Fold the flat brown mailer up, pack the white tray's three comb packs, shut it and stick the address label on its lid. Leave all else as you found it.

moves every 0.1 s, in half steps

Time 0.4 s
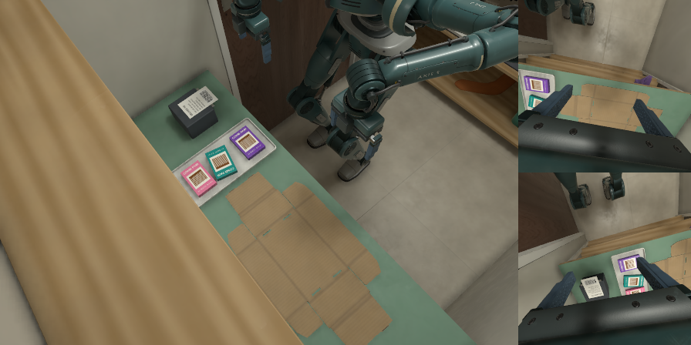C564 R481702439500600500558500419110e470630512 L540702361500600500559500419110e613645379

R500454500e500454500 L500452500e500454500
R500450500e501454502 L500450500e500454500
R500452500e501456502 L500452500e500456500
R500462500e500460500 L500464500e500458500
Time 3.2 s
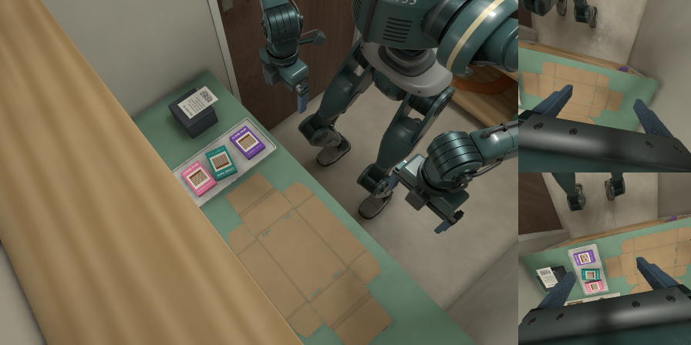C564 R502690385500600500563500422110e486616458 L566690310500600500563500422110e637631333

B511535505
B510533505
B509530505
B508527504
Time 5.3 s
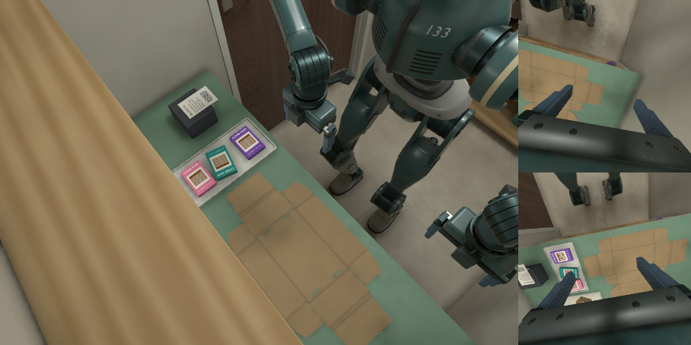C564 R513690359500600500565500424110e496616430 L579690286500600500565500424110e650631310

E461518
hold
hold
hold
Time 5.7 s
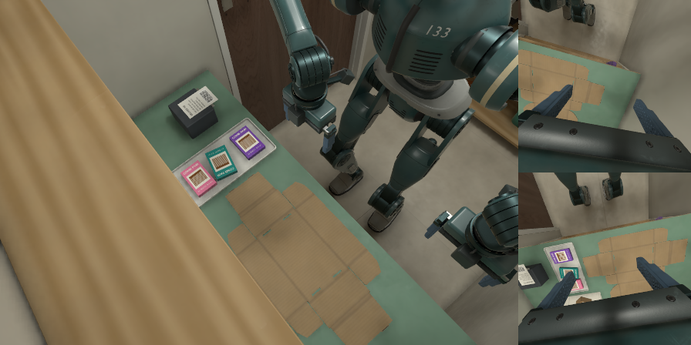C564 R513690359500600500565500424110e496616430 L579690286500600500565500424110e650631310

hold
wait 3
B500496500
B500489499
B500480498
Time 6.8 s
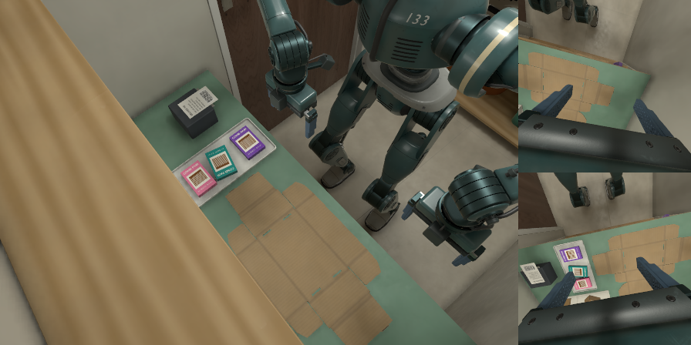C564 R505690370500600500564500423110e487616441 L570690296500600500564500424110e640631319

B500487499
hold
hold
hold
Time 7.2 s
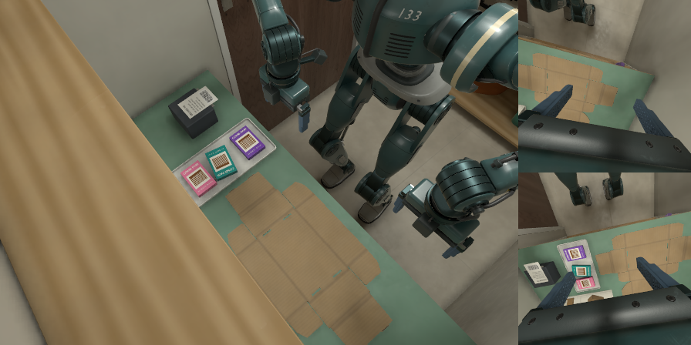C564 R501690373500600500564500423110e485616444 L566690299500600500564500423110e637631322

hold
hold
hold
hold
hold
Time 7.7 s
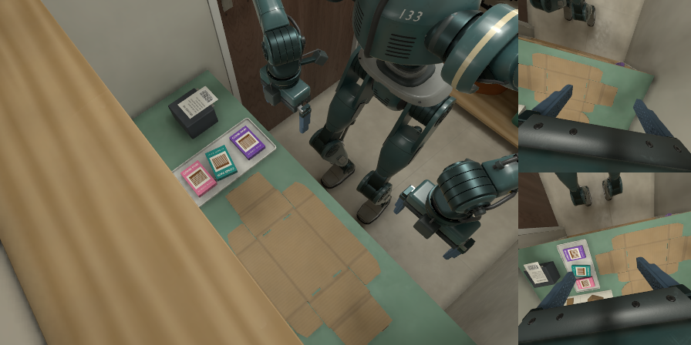C564 R502690373500600500564500423110e485616444 L566690299500600500564500423110e638631322

L501500499
L505500494499498501500
L511502485497496503500
L517506478497494503500
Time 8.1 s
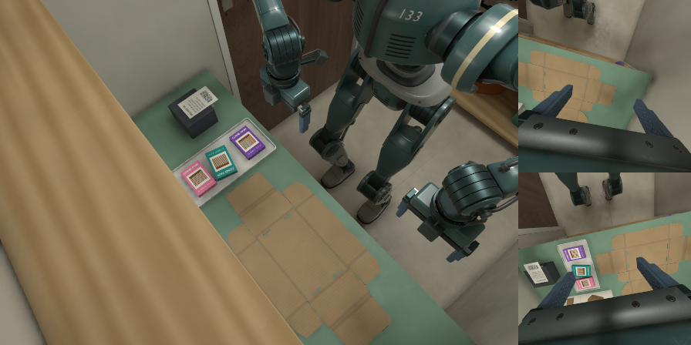C564 R501690373500600500564500423110e485616444 L567690297499600499565500424110e639632322

L523508469497492506500
L530512462496490507500
L536516457496488507500
L541524456496486507500
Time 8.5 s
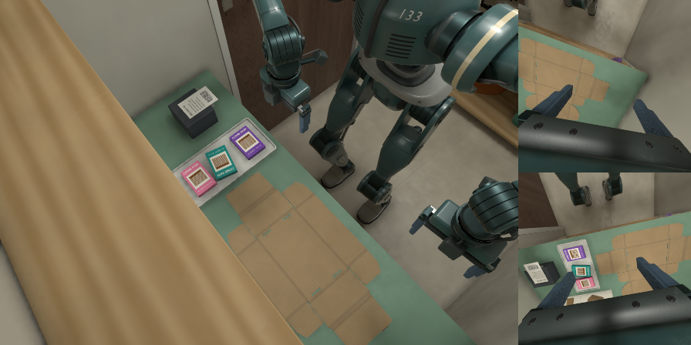C564 R501690373500600500564500423110e485616444 L574693290495600496571501429110e645639322

L543532453496484507500
L545540451496484507500
L545550454498484509500
L539562460498484509500
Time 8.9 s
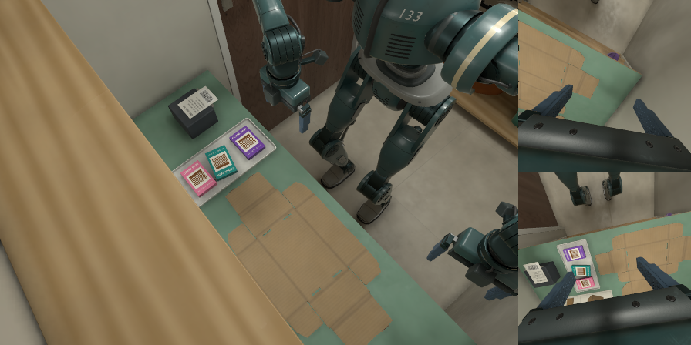C564 R501690373500600500564500423110e485616444 L584703279488599493579505439110e653654322

L531572466499484507500
L520582472500486506500e507602507
L506588479502488507500e495608506
L488592489502492507500e485606508
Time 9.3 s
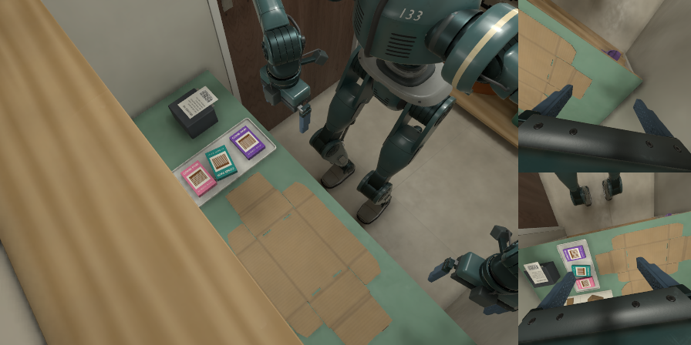C564 R502690373500600501564500423110e485616444 L587721273483598493584510447110e655676323

L474598498503494506500e471606508
L454596506503498506500e454606509
L435592514504502504500e440602510
L419584520503504503500e428592510
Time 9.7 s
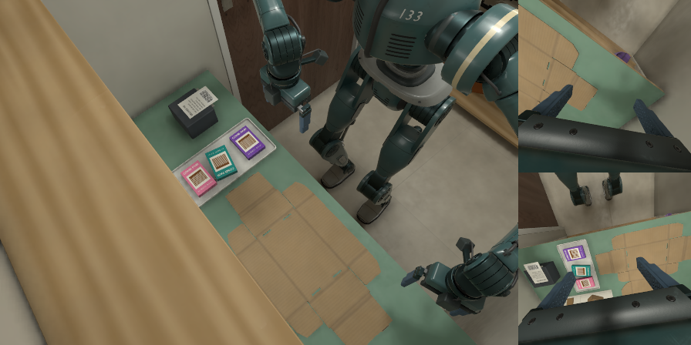C564 R502690373500600500564500423110e485616444 L578740275480598495584514448110e646699325

L408570524500506503500e420582511
L398560526497510503500e410572512
L391548527496512502500e404560513
L385534528494514500500e399548513
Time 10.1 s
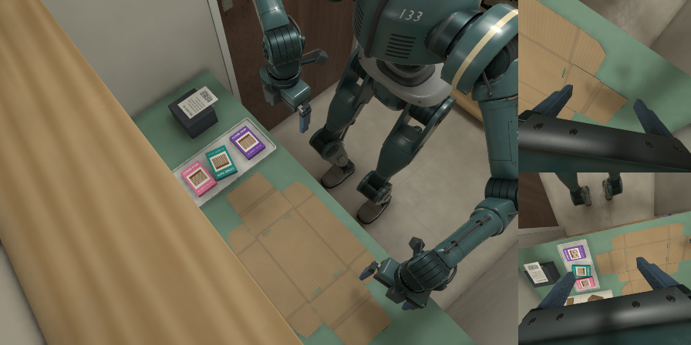C564 R502690373500600500564500423110e485616444 L556753280479598496580515442110e626714328

L388522527493514499500e399536513
L388512530493516499500e399524516
L395500529491516498500e404514515
L399492530489516498500e410506515
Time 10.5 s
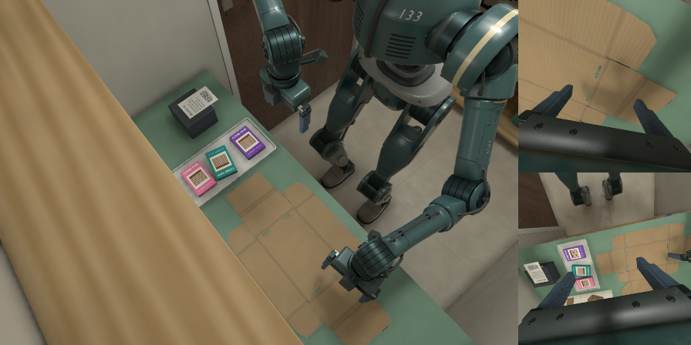C564 R501690373500600500564500423110e485616444 L530756287480598493572510432110e605720331

L409488528489514498500e420500516
L420484527491514498500e428496516
L430482526491512498500e438494514
L443482521491510498500e451492512
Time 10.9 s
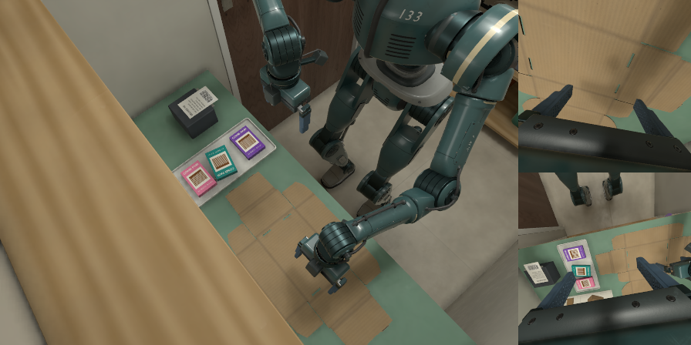C564 R501690373500600501564500423110e485616444 L513752293481597488565503424110e589719334

L457484517493508499500e462492512
L471488514494506500500e475496510
L482492508497504500500
hold
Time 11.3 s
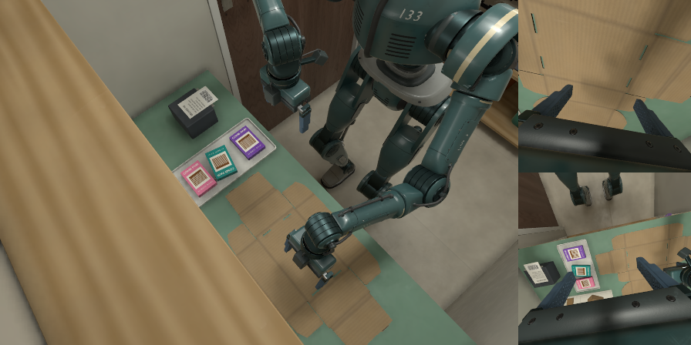C564 R501690373500600500564500423110e485616444 L507749295481597485562500422110e583718336

hold
hold
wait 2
R501502499
R506506497498504496500
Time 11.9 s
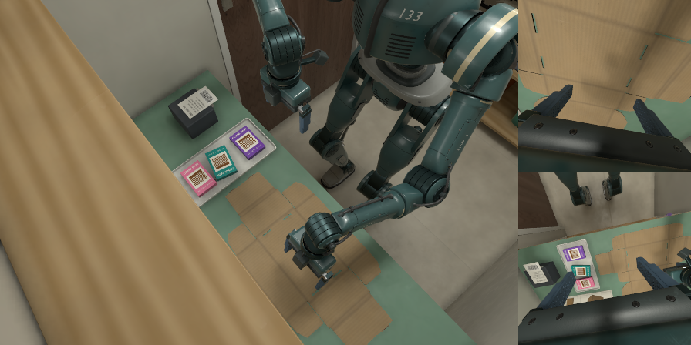C564 R502690373500600500563500423110e485616444 L507750295481597485562500422110e582718336

R514512494498508493500
R524520492497512489500
R533526487496516483500e483526492
R540532486496522478500e477536490
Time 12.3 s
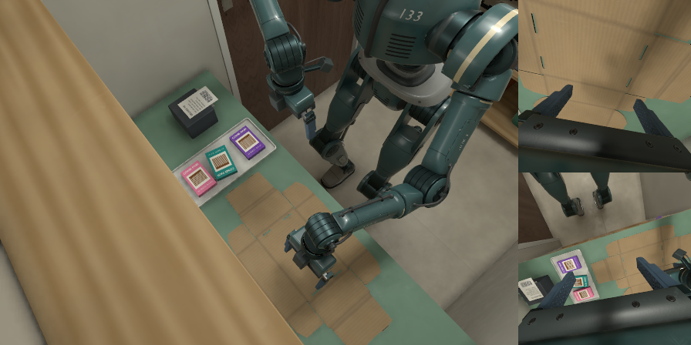C564 R508695371511599498554492416110e483620443 L508750295481597485562500422110e583718336

R546534482496526475500e477538490
R556536481497532470500e475542488
R566538482500536465500e474550487
R573536480502540459500e473556488
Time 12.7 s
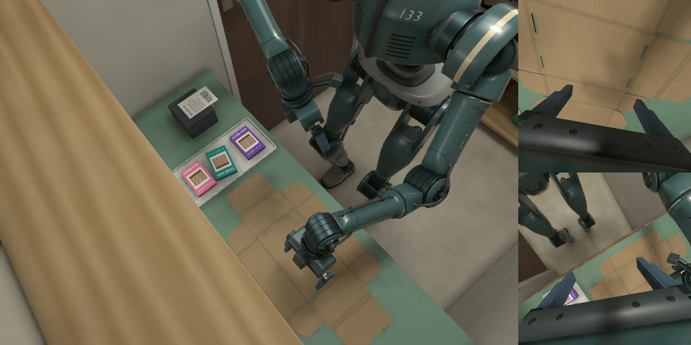C564 R520703367532594492529482406110e478629440 L507750295481597485562500422110e583718336

R578532480507546454500e474560490
R584526479511552450500e474570490
R585520478515554446500e474576493
R584512479522558441500e476584494
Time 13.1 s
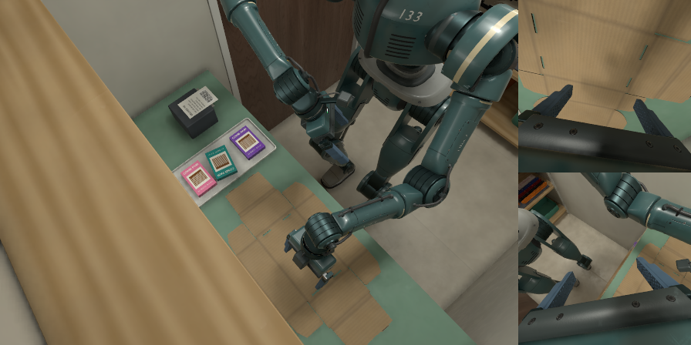C564 R539708362560578481484489402110e473643437 L507750295481597485562500422110e582718335

R581504480528560436500e480590495
R575496477534560431500e484594499
R568488476541562426500e487598505
R558484475549562423500e492604512
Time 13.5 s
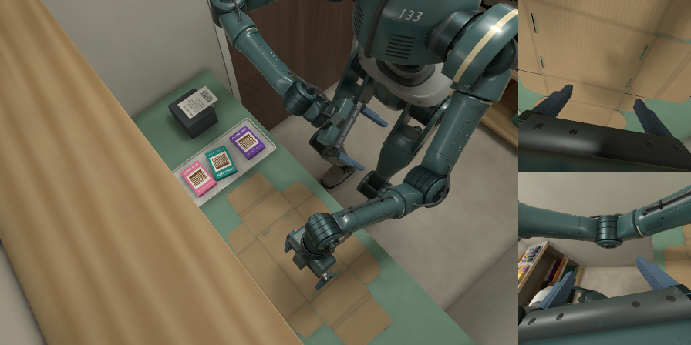C564 R553708358579551467449527418110e469663437 L507750295481597485562500422110e583718336

R546480474553558418500e499600513
R531480472559558413500e505604518
R516482471563554411500e512604522
R502484472565552408500e518604530
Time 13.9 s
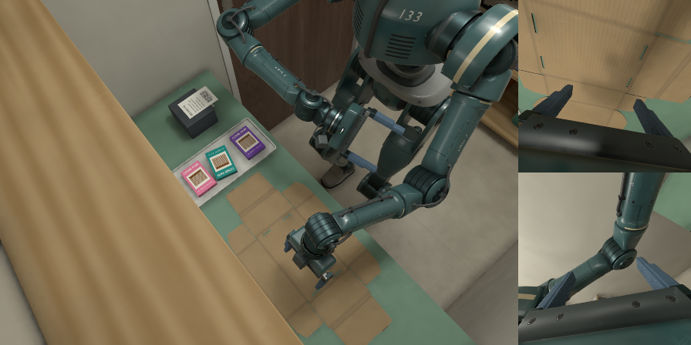C564 R561703351581514443466590473110e470685441 L507750295481597485562500422110e582718335

R489492474565548405500e524602536
R476502476567546401500
R465514479565544400500
R457526485564542398500e539588546
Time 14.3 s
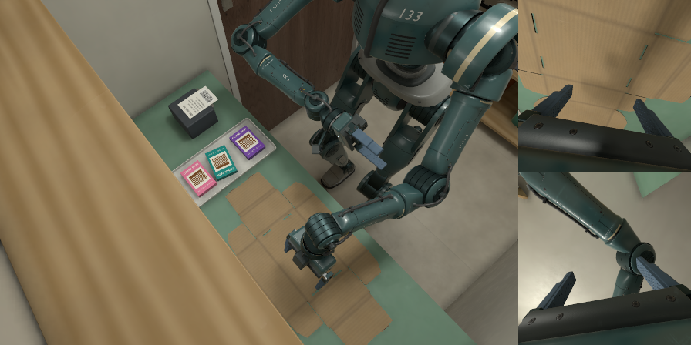C564 R555705346559495420537590522110e476706449 L507750295481597485562500422110e583718336

R452540494562540397500e542580549
R449548499558540398500e545572552
R448560506554540400500e550566554
R451568515550540404500e552560553
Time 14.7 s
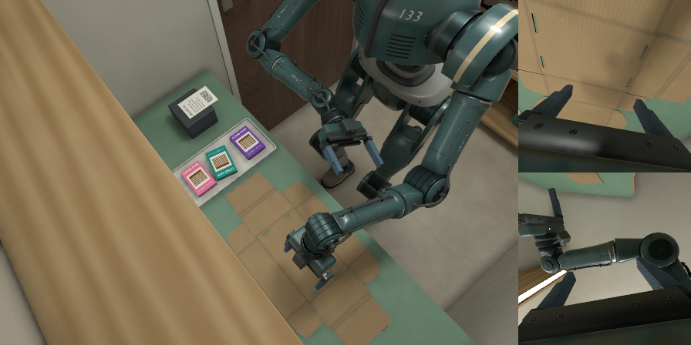C564 R544716346529500404592527528110e485722460 L507749295481597485562500422110e582718335

R456574525546540409500e552552553
R462576530540540415500e550544552
R466580537538540418500e550538552
R472578542535538423500e547532549
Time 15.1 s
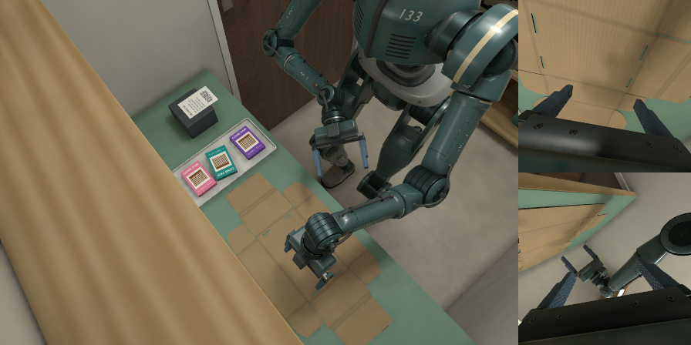C564 R537732354506520402592461498110e496732471 L507750295481597485562500422110e582718335

R478574545530538432500e544524546
R484572547527538438500e543520542
R489564547526534445500e540516539
R493556546522530452500e534512534
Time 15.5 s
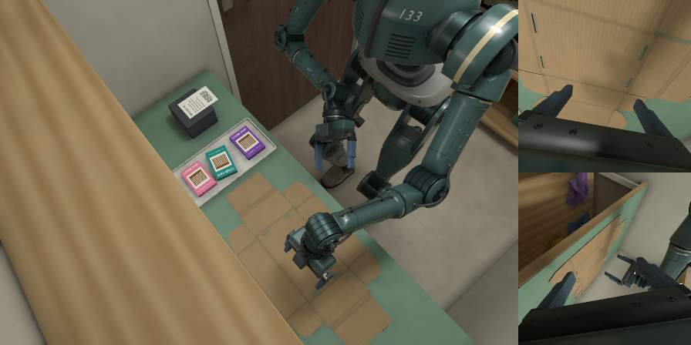C564 R534746363494538408566432468110e506736481 L507750295481597485562500422110e582718335

R496550543520528461500e530508530
R497542538517526467500e525506526
R500534533513520474500e522504520
R501526525509516481500e516504515
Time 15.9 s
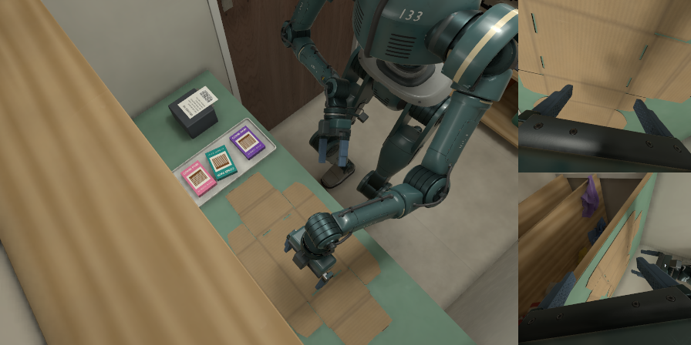C564 R533756372489552415537423448110e511737487 L507750295481597485562500422110e583718336

R501518517507512487500
R500508508504506493500
R500502503
hold
hold
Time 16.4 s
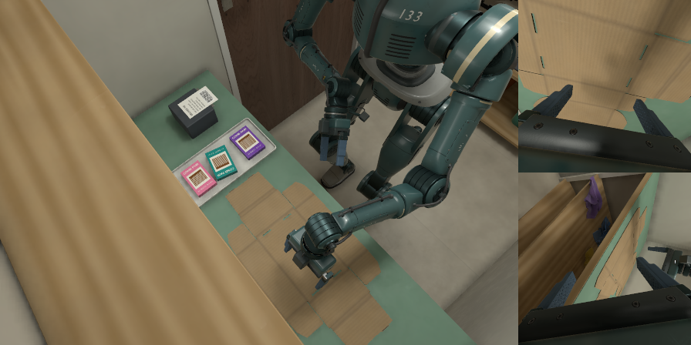C564 R533757373488555417531423444110e513738488 L507750295481597485562500422110e582718336

R505510494500500500460 L483538489500500500490
R511520488500500500460 L468574479
R512524487500500500460 L464584477
R512522490500500500460 L469572480
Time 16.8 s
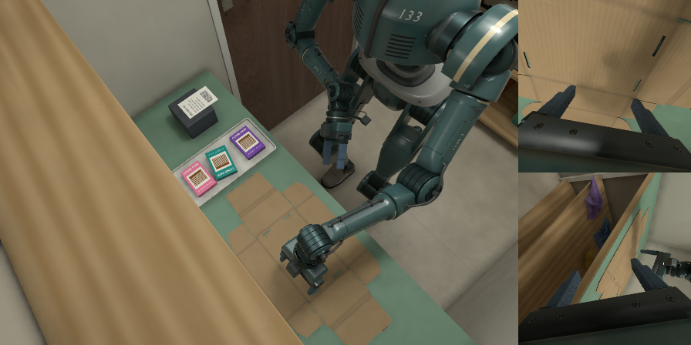C564 R535761372487555417531423444087e515739487 L502762292481597486562500422100e578717337

R514522488500498500460e504502487 L483556489
R514524488500498500460e495500485 L493536496
R511522488500500500460e495502485 L501520501
R511524488501500499460e498504485 L509520508
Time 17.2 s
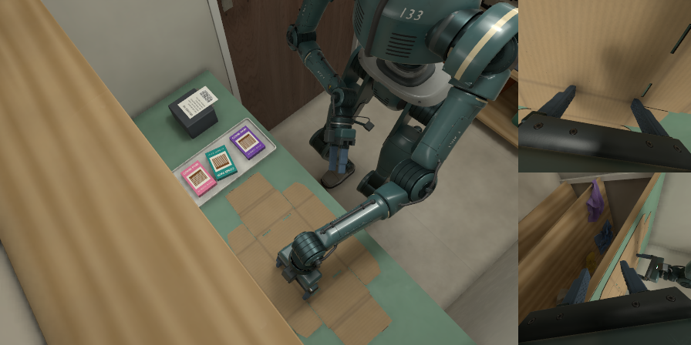C564 R538765369488555417531423445051e515739484 L500768290481597484562500422100e575715338

R511524485501500499460e499502483 L525520520501500499500
R512522487500500500460e499502483 L541520535
R514522488500500500467e498502482 L551520542
R512522487e499502483 L554520542
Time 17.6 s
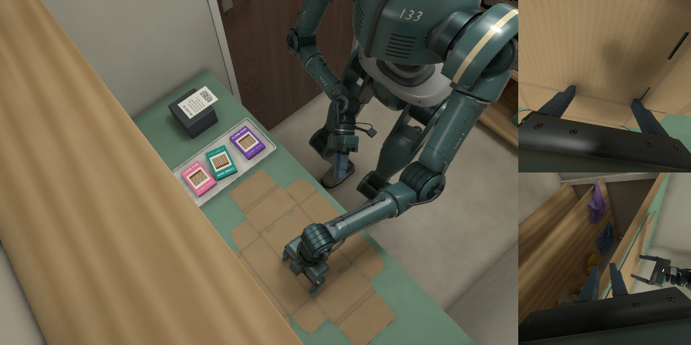C564 R540770367488555417531423444019e515740480 L504768294479596483562500422100e583722340

R512522487e506502484 L554520542
R511522488e509502490 L554520542
R507514493 L553520543
L550520540
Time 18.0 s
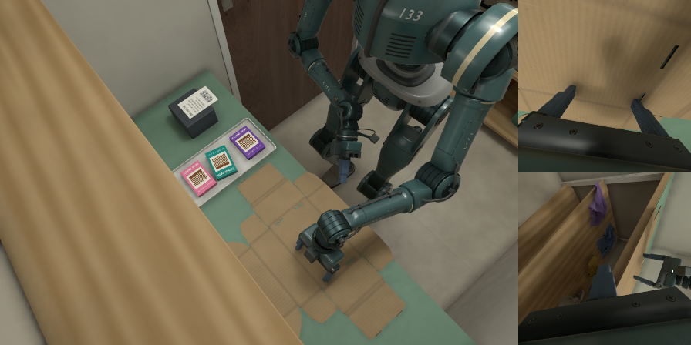C564 R542774364488555417531423444000e517740478 L514768302479596483562500422100e594728343

L534520528
L519520515
hold
hold
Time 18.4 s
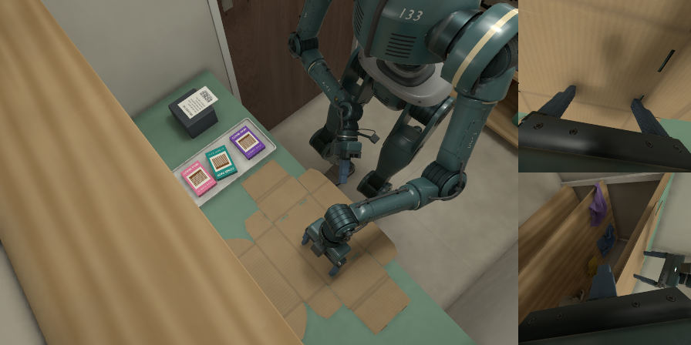C564 R543775364488555417531423444000e517740478 L519768306479596483562500422100e598730344

hold
R479510481 L509522505
R460516463500498500500
R456512457 L509524505
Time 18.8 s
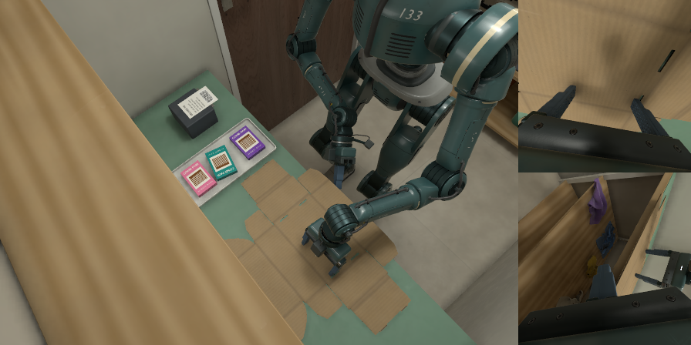C564 R537777360489555417531423445000e515740475 L519768306479596483562500422100e598730344

R465502465
R481474480501500499500e472490477
R488446489504502498500
R488434486510504495500
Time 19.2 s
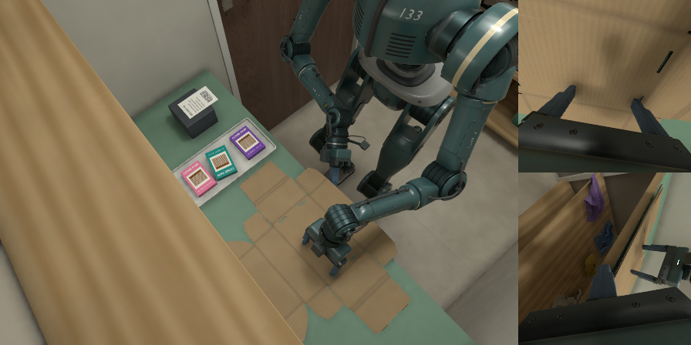C564 R534772357489556418531423443000e510738471 L519768306479596483563500422100e598730344

R485438484514504491500
R479442475515504487500
R473448473521504484500
R467456467525504479500e463470436
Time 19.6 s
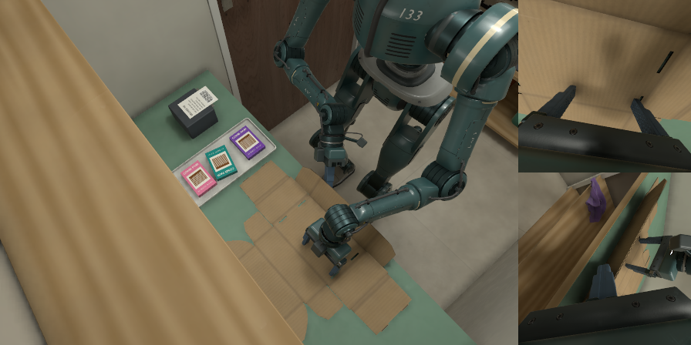C564 R529759353493569428520430431000e505735462 L519768306480596483563500422100e598730344

R462464462525504479500
R454476458525504479500
R454488458522502479500
R453502457520502481500
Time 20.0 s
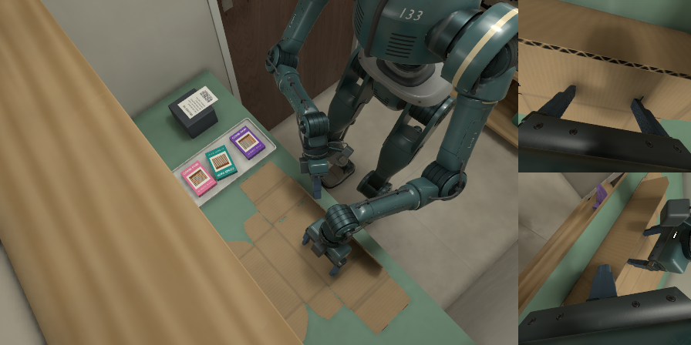C564 R520756345503581442508442419000e499728449 L519768306480597483563500422100e598730344

R453518460521504484500
R459532465521504486500
R468540473516502488500
R477542481511502491500
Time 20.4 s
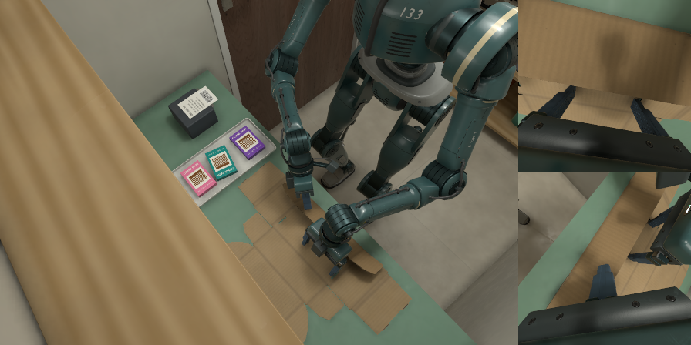C564 R514760339512587453502452412000e498723439 L519768306479596483563500422100e598730344

R478552485508502497500
R483550489506502500500
hold
R487544493
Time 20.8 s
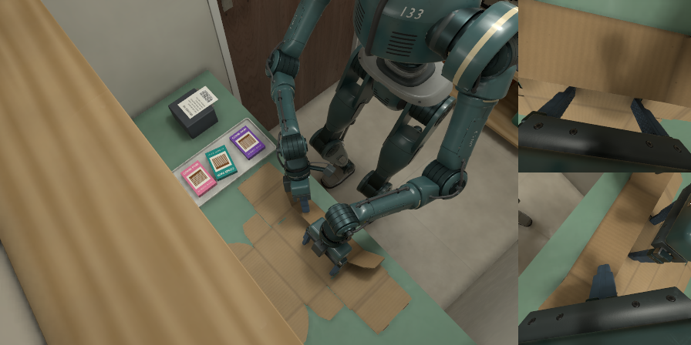C564 R513762338513588454501454411000e499722437 L519768306479596483563500422100e598730344

hold
hold
hold
hold
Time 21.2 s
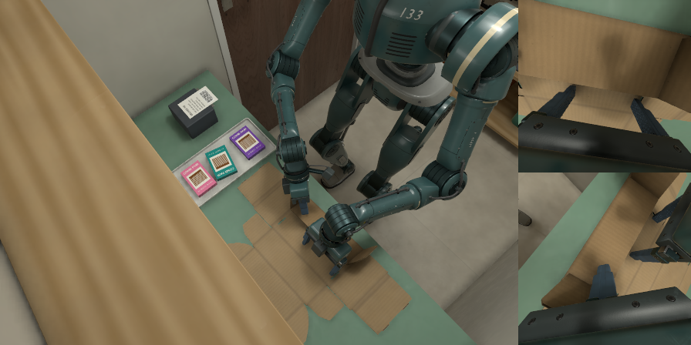C564 R512764338513588454501454411000e499722437 L519768306480596483563500422100e598730344

hold
hold
R499518504
R515492525e490508520
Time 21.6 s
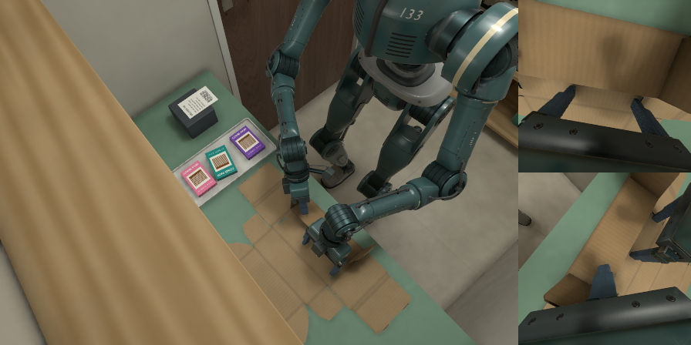C564 R512763338513588454501454411000e499722437 L519768306480597483563500422100e598730344

R533464552503500500540e483512536
R534442569503500500540e479512546
R521432571501500499540e478506545 L506516505503502497460
R500434571500500494535e472502551 L513478504503502497460
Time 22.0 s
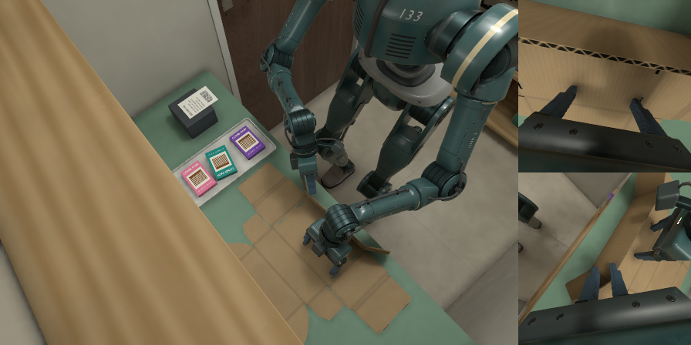C564 R518750352514588455500454411024e495724446 L520768306481597484562500422091e598730344

R479438567495502487500e470500559 L520434502503500497460
R457442561489502476500 L518412498500502500464
R440444554486500465500 L516424501500508503500
R428446546483500460500 L516446506502522504500
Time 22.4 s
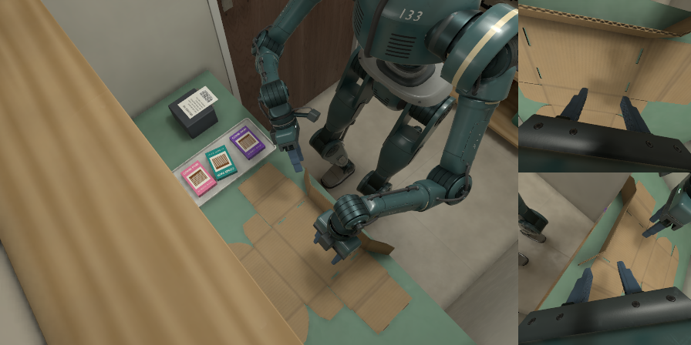C564 R508737364530579447489448415045e488724460 L523752306479597486559501419055e599727340

R430450541481502461500 L520464510502540507500
R457468526489502476500 L528478520500560511500
R488490508497500492500 L529486527501574514500
L529492527502576515500
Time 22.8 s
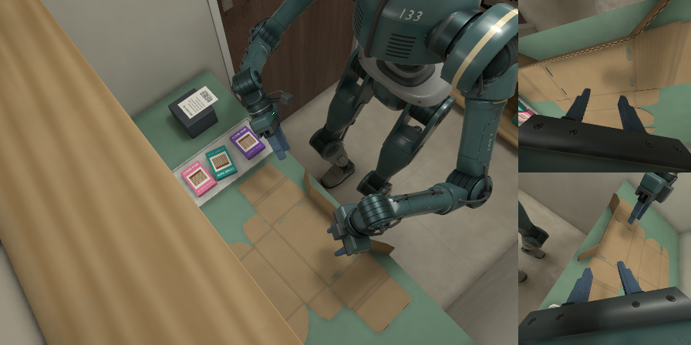C564 R500732369541570441480444419045e486724469 L529747311467594499515505401051e610726337

L527496527502572513500
L527498527502570513500
L527498524501570514500
L528498526501570514500
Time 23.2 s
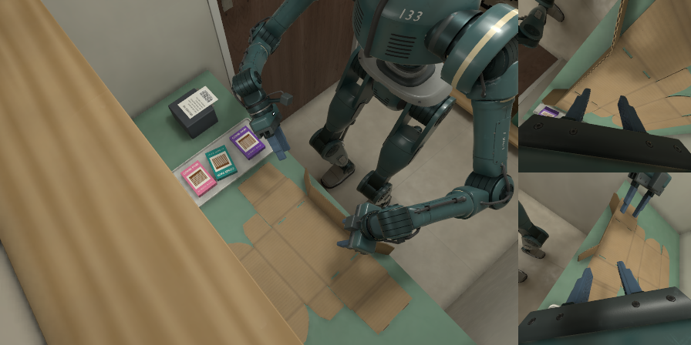C564 R500732369540570441481444419045e486724469 L535746317462591519463505407051e620723334

L528498526502568513500e520490493
L531498526502570513500e512490492
L529498524500564511500
L519500515500542508500
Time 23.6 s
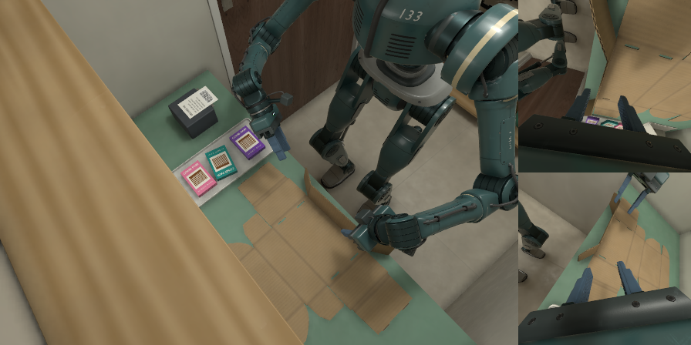C564 R500732369540570442481444419045e486724469 L541745321467587536427501432051e623720332

hold
hold
L500500500
L497504503
L491526516493496507500
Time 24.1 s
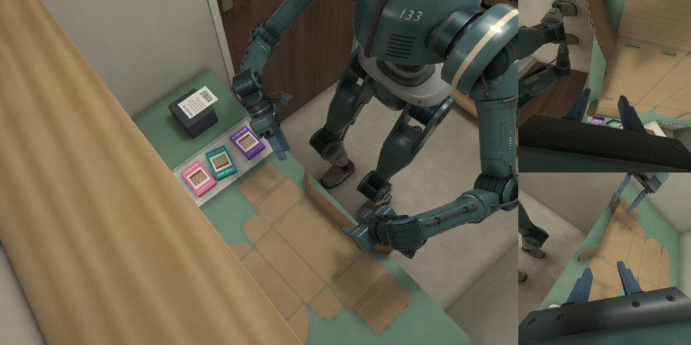C564 R500732369540570442481444419045e486724469 L541746322468587538423500437051e624720332

L481552529486494515460
L479556532486494515460
L478550526491496510460
L482540516495498506463
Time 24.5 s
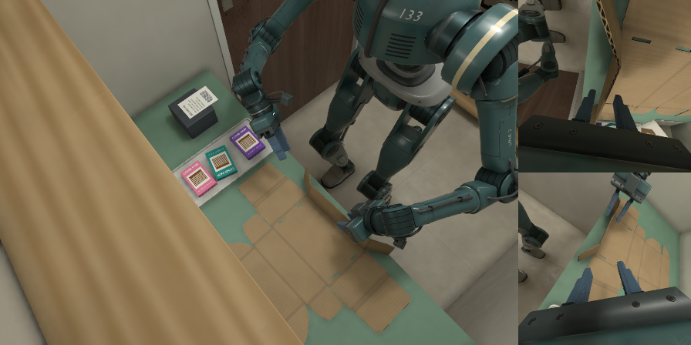C564 R500732369540570442481444419045e486724469 L537757328459586530426487434028e628725339

L486530512
L492518506
R499502501501502496500
R496510499510508480500
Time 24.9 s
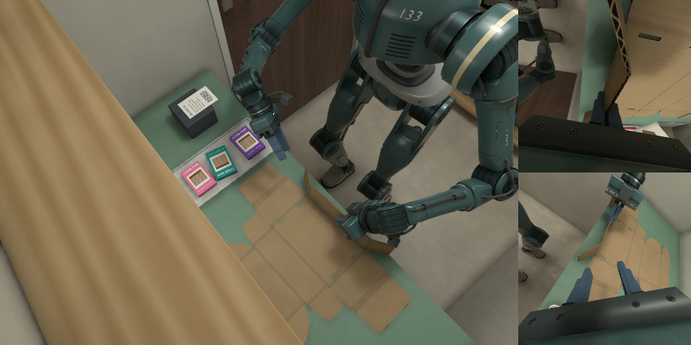C564 R500732369541570442480445419045e486724469 L535761330458586529426486434003e627727341

R493516493521516462500
R493516490525520452500
R491518492525522449500 L504502501
R491518492525522449500 L523500516499502501500
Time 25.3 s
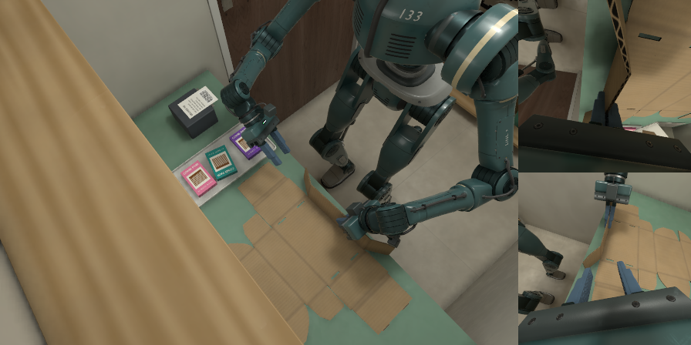C564 R498735367553565446457466416045e488725465 L535761330458586529426486434002e627727341

R491516492526520451500 L545500531500504500500
R491514492526520451500 L555500537500506500500e556494522
R490516491525522452500 L555500537500506500500
R490516491526522451500 L550504535496506504500
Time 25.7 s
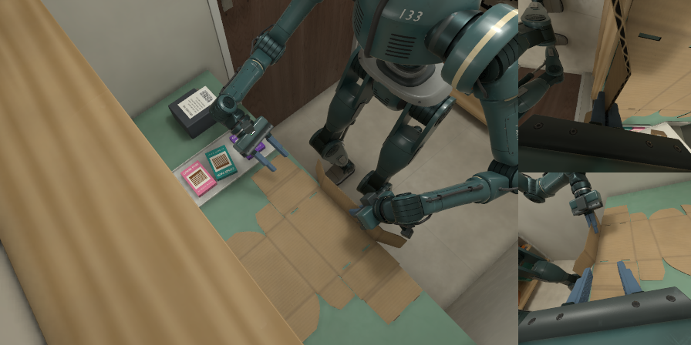C564 R496739365569551448437507423045e490726460 L546761337459586530424485437002e639725345

R488514489525520452500 L541510529492504512500
R488514489525520452500 L534518525485502519500
R488516489526520451500 L525526520481502523500
R487516488526522451500 L518532513480502525500
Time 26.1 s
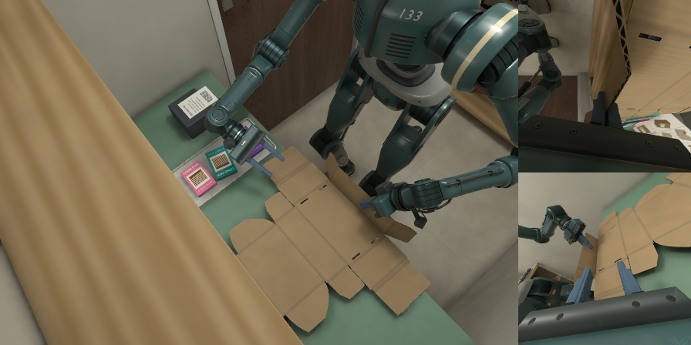C564 R494742363576536446435540436045e492726456 L553762342449583523425471440002e654722355

R485514486525522452500 L507530504478500526500
R487516488526522451500 L503530503480500528500e533500565
R485514489523520454500 L501526501480498528500e525500558
R491508492514512472500 L500518500488498516500e516500533
